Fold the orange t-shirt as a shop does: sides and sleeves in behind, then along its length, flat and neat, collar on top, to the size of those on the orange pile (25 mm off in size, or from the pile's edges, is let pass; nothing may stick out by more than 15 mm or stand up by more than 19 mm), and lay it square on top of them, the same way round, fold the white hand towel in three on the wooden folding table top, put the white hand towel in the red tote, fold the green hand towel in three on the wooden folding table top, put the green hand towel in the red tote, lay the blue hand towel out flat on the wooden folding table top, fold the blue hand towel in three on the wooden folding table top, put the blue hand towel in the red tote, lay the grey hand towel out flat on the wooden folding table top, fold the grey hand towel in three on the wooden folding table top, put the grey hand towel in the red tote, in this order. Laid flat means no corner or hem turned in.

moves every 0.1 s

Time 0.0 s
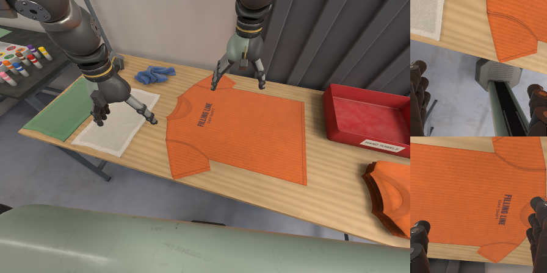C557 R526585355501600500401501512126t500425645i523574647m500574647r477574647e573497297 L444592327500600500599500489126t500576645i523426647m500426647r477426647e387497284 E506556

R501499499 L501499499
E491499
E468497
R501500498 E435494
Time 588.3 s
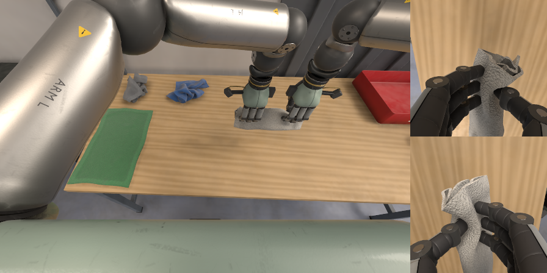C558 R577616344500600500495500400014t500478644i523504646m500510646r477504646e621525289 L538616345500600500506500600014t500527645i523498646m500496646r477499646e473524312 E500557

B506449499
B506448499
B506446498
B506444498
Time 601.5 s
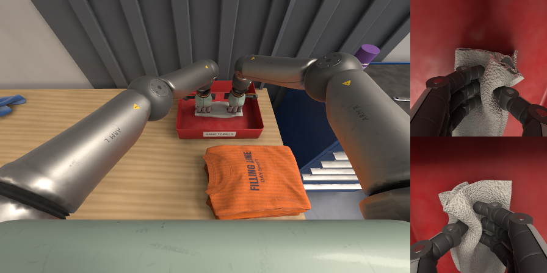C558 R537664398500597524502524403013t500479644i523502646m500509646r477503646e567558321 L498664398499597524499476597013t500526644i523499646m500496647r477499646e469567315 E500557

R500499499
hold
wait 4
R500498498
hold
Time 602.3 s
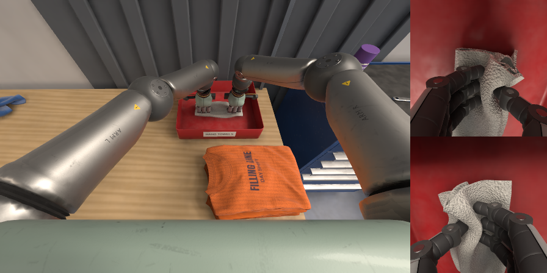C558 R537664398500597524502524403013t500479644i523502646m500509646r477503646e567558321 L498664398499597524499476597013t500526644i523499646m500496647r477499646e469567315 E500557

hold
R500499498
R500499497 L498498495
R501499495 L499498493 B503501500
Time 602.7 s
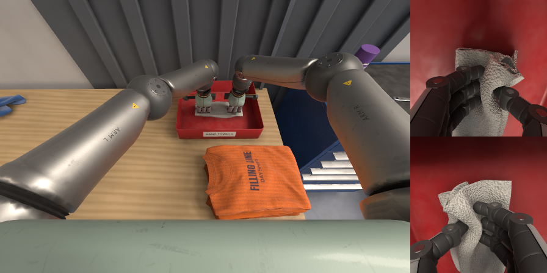C558 R537664397500597525502525403013t500479644i523502646m500509646r477503646e567558321 L498664397499597524499476597013t500526644i523499646m500496647r477499646e469567316 E500557

R501498493 L499499491 B506502500
R501499491 L500500489 B508502500
R502500489 L500499488 B510503500
R503499487 L502498486 B512503500
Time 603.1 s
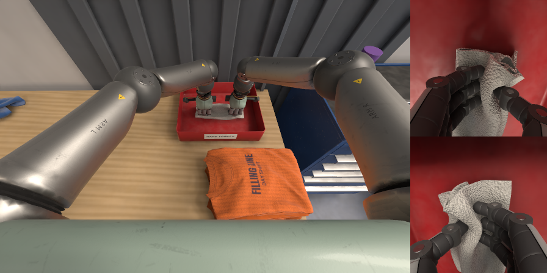C558 R538664394500597525502525403013t500479644i523502646m500509646r477503646e571556320 L499664394499597524499476597013t500526644i523499646m500496647r477499646e463563318 E500557

R503498486 L503499484500500499500 B514504500
R504499485 L502499484 B514504500
R503499485 L503498485 B514504500
R503499485 L503499485 B514503500
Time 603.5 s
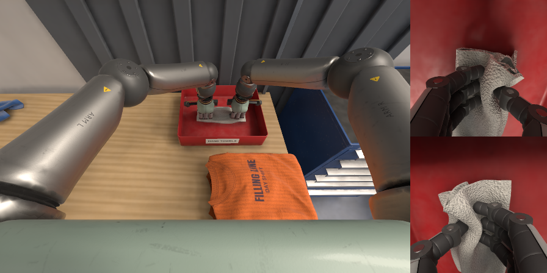C558 R540664388500597525502525403013t500479644i523502646m500509646r477503646e578554318 L501664387500597524499476597013t500526644i523499646m500496647r477499646e457560319 E500557

R503498487 L502498486 B513503500
R503499488 L502499487 B511503500
R503499490 L501499490 B509503500
R502499492 L501498492 B506502500
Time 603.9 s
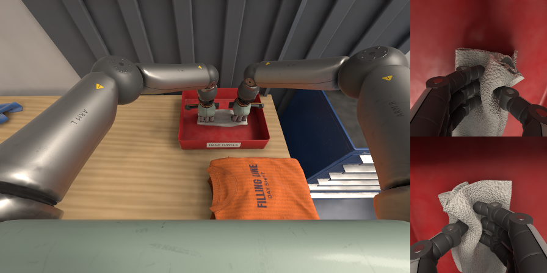C558 R541664383500597525502525403013t500479644i523502646m500509646r477503646e582553318 L502664383500597524499476597013t500526644i523499646m500496647r477499646e453559320 E500557

R500499494 L500498494 B504501500
hold
hold
hold
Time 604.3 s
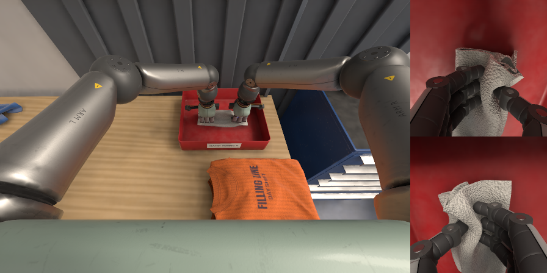C558 R541664382500597525502525403013t500479644i523502646m500509646r477503646e583553318 L502664382500597524499476597013t500526644i523499646m500496647r477499646e453559321 E500557

Le501508499
L499499499e497515498
L499499500e497520497
Le497521496
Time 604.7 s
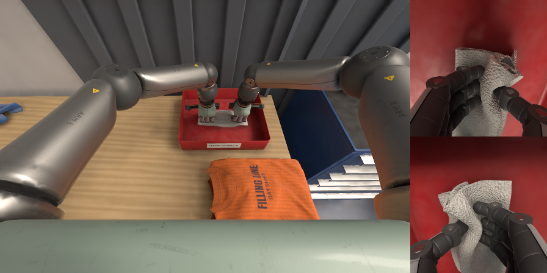C558 R541664383500597524502524403013t500479644i523502646m500509646r477503646e583553318 L502664382500597524499476597013t500526644i523499646m500496647r477499646e451563320 E500557

Le498520496
L499499498501500500500e497521496
L499498499e498521495
Le499521494
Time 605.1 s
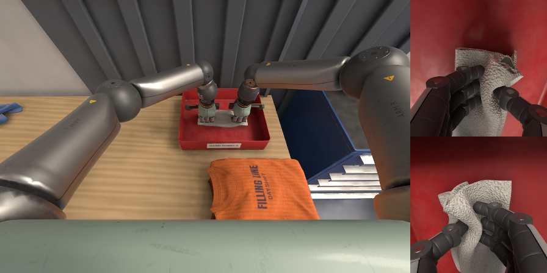C558 R541664383500597524502524403013t500479644i523502646m500509646r477503646e583553318 L502664382500597524499476597013t500526644i523499646m500496647r477499646e448572319 E500557

Le502519494
L499499499e502518494
Le503518493
Le503518493
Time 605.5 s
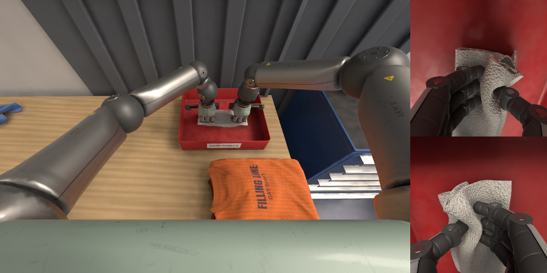C558 R541664383500597524502524403013t500479644i523502646m500509646r477503646e583553318 L502664382500597524499476597013t500526644i523499646m500496647r477499646e448581316 E500557

L499498499e504517493
Le504517492
Le503517491
Le504517491
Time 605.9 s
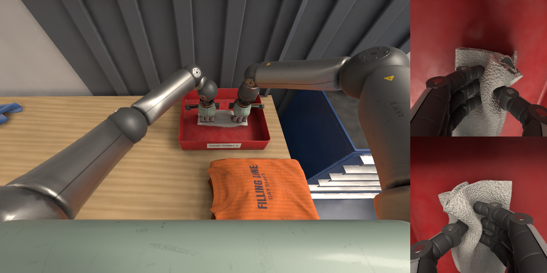C558 R541664383500597524502524403013t500479644i523502646m500509646r477503646e583553318 L502664382500597524500476597013t500526644i523499646m500496647r477499646e449588312 E500557

Le505516491
Le505516490
L499499499e506517489
L499499499501499500500e506517488
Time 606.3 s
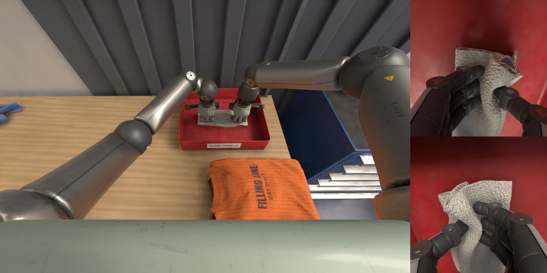C558 R541664383500597524502524403013t500479644i523502646m500509646r477503646e583553318 L502664382500597524500476597013t500526644i523499646m500496647r477499646e451596308 E500557

L499498499e506517487
L499498499e506517487
Le506516487
R500498499499500500500 L499499499500500500500e505509492
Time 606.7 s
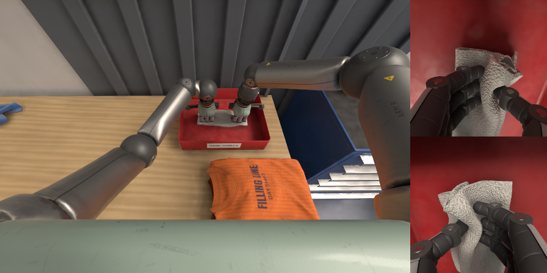C558 R541664383500597524502524403013t500479644i523502646m500509646r477503646e583553318 L502664382500597524499476597013t500526644i523499646m500496647r477499646e453604302 E500557

R499499500498500500500 L499499500498500500500e506499500
R499500501496500500500 L499500501496500500500e507490507
R500501501493500500500 L499500502494500500500
R500500502492500499500 L499500502493500500500
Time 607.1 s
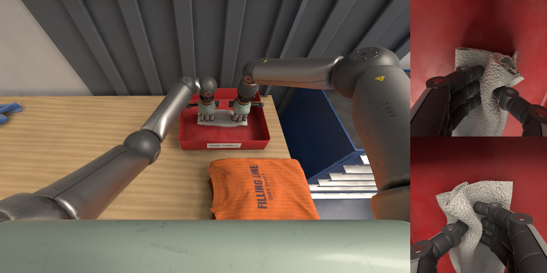C558 R541664383500599517502517401013t500479644i523503646m500509646r477503646e579554319 L502664383500599516499484599013t500526644i523499646m500496647r477499646e456602303 E500557

R499500502492500499500 L499500502492499500500
R500500501492500500500 L499500502492499500500
R500501501492500500500 L499499501492500500500
R499501501493500500500 L500499500493500500500
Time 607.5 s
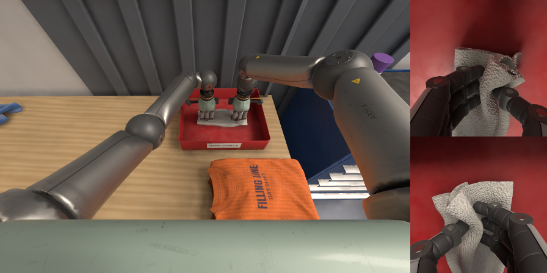C558 R541665384500600506502506400013t500479644i523503646m500510646r477503646e570556321 L502665384500600506499494600013t500525644i523498646m500495647r477498646e461591309 E500557

R499500500494501500500 L500500500495500499500
R500500500 L499500499497500500500
R499500499499500500500
hold
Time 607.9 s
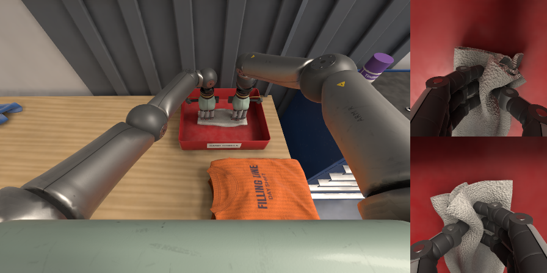C558 R541665385499600501501501400013t500480643i523503646m500510646r477504646e565558321 L502665385500600500499500600013t500525644i523498646m500495647r477498646e463585312 E500557

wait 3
L499500497
hold
hold
R500500498
hold
hold
R500500499t500509497i500498498m500497498r500498498 L499500498t500489497i500502498m500505497r500503498
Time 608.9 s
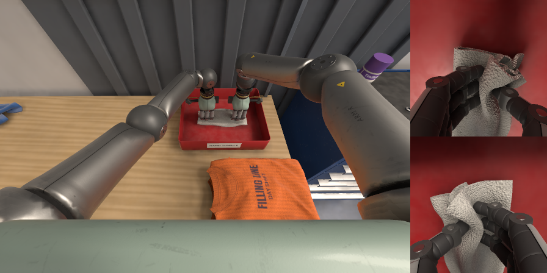C558 R541665385500600501501501400013t500480643i523503646m500510646r477504646e565558321 L502665385500600501499499600013t500525644i523498646m500495647r477498646e463585311 E500557

Rt500495501i500516502m500513501r500516502 Lt500502501i500484502m500486501r500484502
R500500500t500478502i500534502m500524502r500533502 L499499499t500517501i500464501m500472501r500464501
Rt500473502i500537501m500529501r500536501 Lt500523501i500460500m500468500r500461500
R500500499t500473500i500527499m500523500r500527499 L499498499t500524500m500476499r500470498
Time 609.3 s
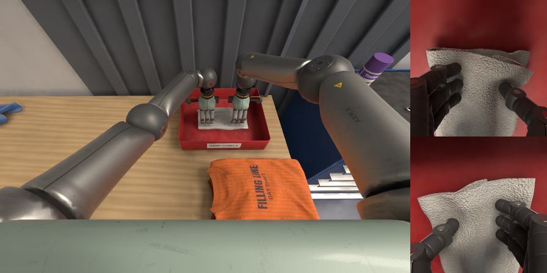C558 R541665385500600500501500400056t500461646i523535648m500535648r477535648e564559321 L502666385500600500499500600055t500540645i523463648m500467648r477464648e463584311 E500557

R500499499i500516498m500516499r500516498 L499498499t500519499m500482498
R499498500t500489499 L499498499t500514499i500494499
Rt500493499 L498498499
R500500500t500500499 L498499499r500499500
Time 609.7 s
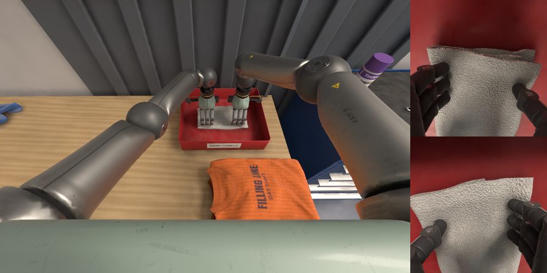C558 R541665386500600500501501400081t500447645i523546646m500546647r477546647e563559321 L502665386500600500499500600083t500555644i523454647m500454647r477454646e464583312 E500557

Rt500503500 L499499499t500501499
R500500499t500504501 L499499499t500499500
R500499500t500503501 L499499499500500499500t500497500
Rt500503501 L499500499t500494501i500501500m500502500r500502500
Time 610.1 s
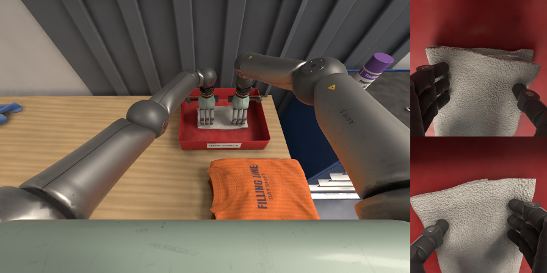C558 R541666387500600500501501400078t500451645i523546646m500546647r477546647e561560321 L502666387500600500499500600082t500554644i523454647m500454646r477454646e464582312 E500557

R499500499 Lt500490501i500503500m500504500r500504500
R500500499t500502500 L499499498t500489501i500504500m500504500r500505500
R500500499 L499499498t500491500m500503500
R500499500 L499499498t500495500
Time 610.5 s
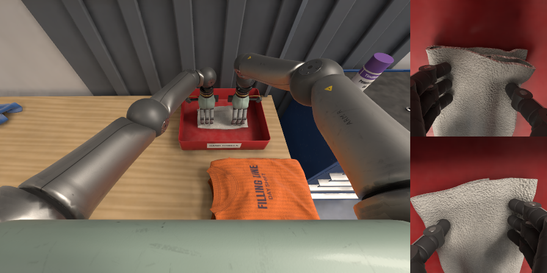C558 R541666388500600501501501400076t500453645i523546646m500546647r477546647e560561321 L502666387500600500499500600069t500544645i523457647m500458646r477458646e465581313 E500557

R500500499 L499499499i500503500m500502500r500502500
R500500499 Lm500503500r500502500
R500500499 L499500498r500502500
R500500499 Li500502500r500502500
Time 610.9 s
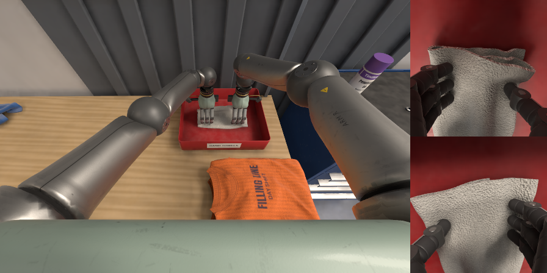C558 R541666389500600501501501400076t500453645i523546646m500546647r477546647e559562321 L502667388500600500499500600065t500543645i523459647m500460647r477460646e466580313 E500557

Rt500499500
Lm500501500
L498499497
R500500497
Rt500498500
R500500498 L499500497
hold
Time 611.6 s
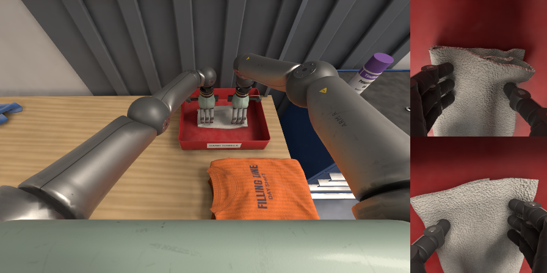C558 R541666389500600501501501400076t500453645i523546646m500546647r477546647e558562321 L502667388500600500499500600065t500542645i523460647m500460647r477460646e466580313 E500557

Li500501500
R500500497
hold
hold
Ri500500501 Le500505498
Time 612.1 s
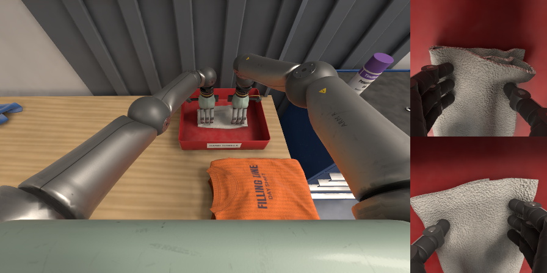C558 R541666389500600501501501400077t500452645i523546646m500546647r477546647e558562321 L502667388500600500499500600064t500542645i523460647m500460647r477460646e466579313 E500557

Le498515494
Le499521491
Rm500500499 Le501519491
L498499496e503515492
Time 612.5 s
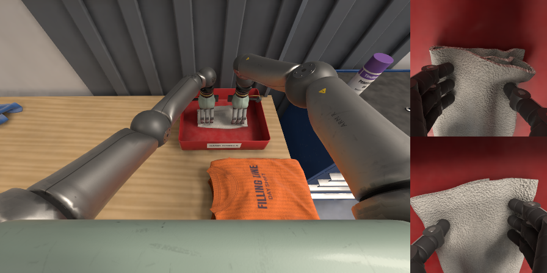C558 R541667389500600501501501400077t500452645i523546647m500546647r477546647e558562321 L502667388501600500499500600064t500543645i523460647m500461647r477460646e465588309 E500557

Lm500501500r500501500e504511493
Le505508495
Ri500500499m500500501 Li500501500e505505496
Le507502498
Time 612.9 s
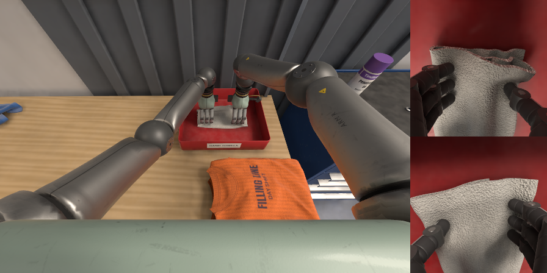C558 R541667389500600501501501400077t500452645i523546647m500546646r477546647e558562321 L502667388501600500499500600064t500543645i523460647m500461647r477461646e466593306 E500557

R500498497 L499498497
R500491497 L499491497
R500483496501500499500 L499482496502500501500
R500477495502500499500 L499476494503500501500
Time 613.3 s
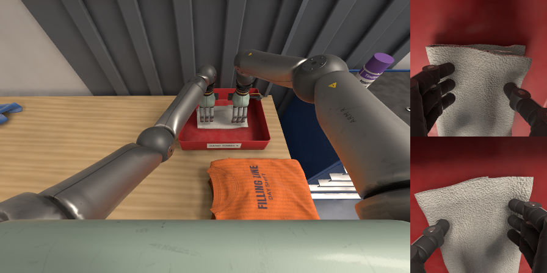C558 R541662388500600502501502400077t500452645i523546646m500546647r477546647e561559321 L502662387500600502499498600064t500543645i523461647m500461647r477461646e467597303 E500557

R500474492503500500500 L499473492503500500500t500501500i500497500m500497500r500497500
R500471490503500500500t500501500 L499470490504500500500t500504500i500494500m500494500r500494500
R500470488504500500500 L499470488504500500500t500505500i500493500m500493500r500493500
R499470487504500500500 L499471486504500500500
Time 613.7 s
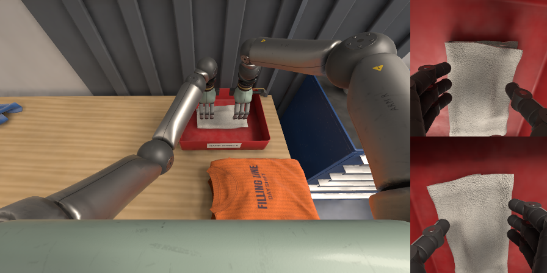C558 R541650384500600507501507400077t500452645i523546646m500546647r477546647e573548320 L502650384500600508499492600073t500546645i523455647m500456647r477455647e465605297 E500557

R500472485504500500500 L499473485504500500500
R500473483503500500500 L500474483503500500500
R500476481 L500476481
R500478478 L500479478
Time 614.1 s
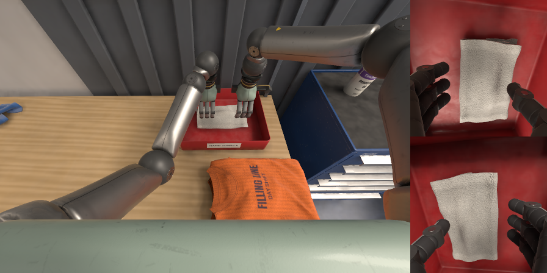C558 R541639377500599511501511401077t500452645i523546646m500546647r477546647e584540317 L502639376500599512499488599075t500547645i523454647m500454647r477454646e465610292 E500557

R500480476 L499481475e497508492
R499481474 L499482474e494508494
R499483476 L500487480e495505497
R499490485499500500500 L500494491
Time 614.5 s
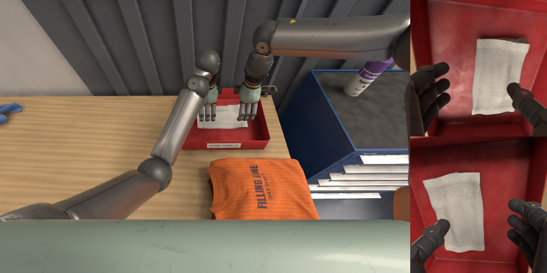C558 R541632368500599511501511401077t500452645i523546646m500546647r477546647e592534314 L502633368500599512499488599075t500547645i523454647m500454647r477454646e464614289 E500557

hold
hold
hold
hold
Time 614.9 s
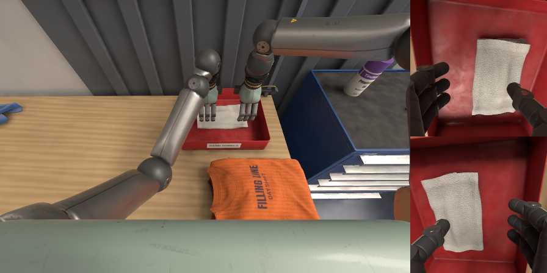C558 R541632367500599510501510401077t500452645i523546646m500546647r477546647e592534313 L502633368500599511499489599075t500547645i523454647m500454647r477454646e464614288 E500557

hold
hold
hold
L499499499
R498499499
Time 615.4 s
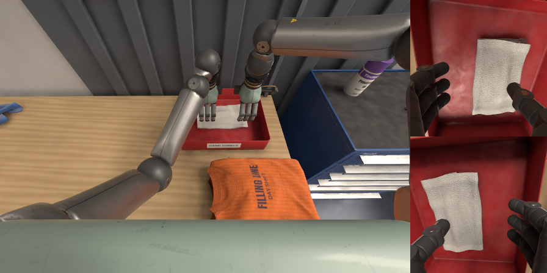C558 R541632367500599510501510401077t500452645i523546646m500546647r477546647e592534314 L502632368500599511499489599075t500547645i523454647m500454647r477454646e464614289 E500557

L499498500501500501500
L499497502503501502500
L499495504505502503500
L499493505506503504500
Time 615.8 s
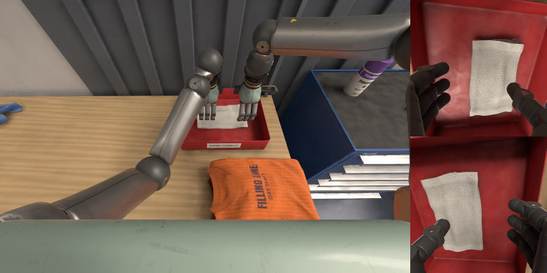C558 R541632367500599510501510401077t500452645i523546646m500546647r477546647e592534314 L502631369496599516501484599075t500547645i523454647m500454647r477454646e462614290 E500557

L500492506508505506500
L500492508510506507500
L501492509511506508500
L502492508512507509500
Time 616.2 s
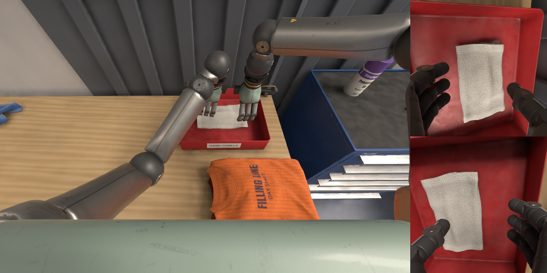C558 R541632367500599510501510401077t500452645i523546646m500546647r477546647e592534314 L503628374487594532513470594075t500547645i523454647m500454647r477454646e458613292 E500557

L503492508513509510500
L504494507514510510500
L504496506514511511500
L505500505514512511500
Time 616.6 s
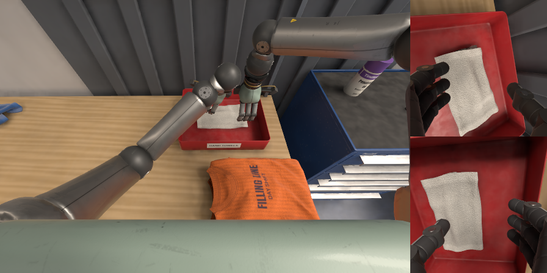C558 R541632367500599510501510401077t500452645i523546646m500546647r477546647e592534314 L505626378479582553533455583076t500547645i523454647m500454647r477454646e449611296 E500557

L507504506516514510500
L509509508517516505500
L512512509515515497500e470489509
L515513508510512488500e475489508
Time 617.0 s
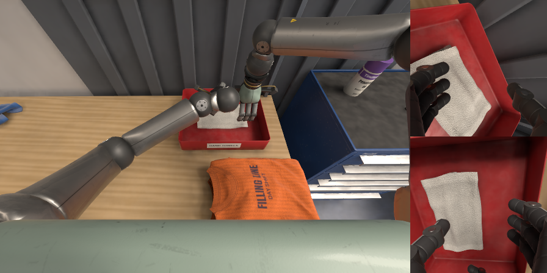C558 R541632367500599510501510401077t500452645i523546646m500546647r477546647e592534314 L510630382490566574550439561076t500547645i523454647m500454647r477454646e436606301 E500557

L516512505503510480500e478490506
L516510501498508476500e481491504
L516508495493506475500e483491504
L515508489488505475500e485489505
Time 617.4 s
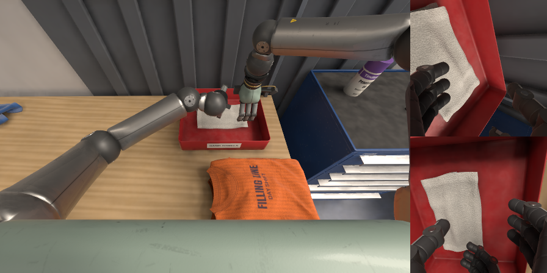C558 R541632367500599510501510401077t500452645i523546646m500546647r477546647e592534314 L518635382521568570533427560076t500547645i523454647m500454647r477454646e427602303 E500557

L513506484483504476500e487486507
L511506478479503478500e488482510
R500499499 L509505473476503482500e490477513
L507503470475504488500e494470517
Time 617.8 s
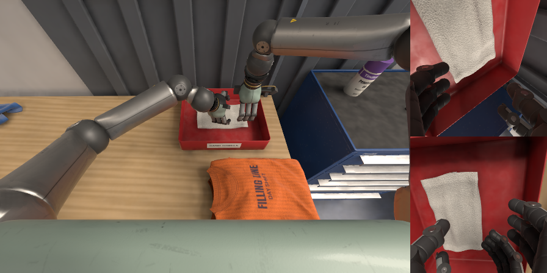C558 R541632367500599510501510401077t500452645i523546646m500546647r477546647e592534314 L523639371545577546517442580076t500547645i523454647m500454647r477454646e421594307 E500557

L502501470476505495500e498462520
L495500475480505502500e501456521
L488500484485504507500e504453520
L482499490488503509500e506454517
